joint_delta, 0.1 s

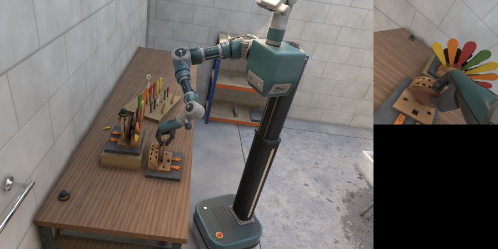R joints 75 17 -110 99 33 -86 120, 525 17 140, 7 0 -100, 91 -40 6, 6, tips 15 36 125, 23 57 126, 6 58 125, -10 43 56, -22 41 51. Torso joints 861. Base. Camera 907 1035 960, -36 -76 -54, -93 35 13

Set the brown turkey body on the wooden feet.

R501503503496506508492494t505526489i497485494m499489494r500500500l501499501 B500500500
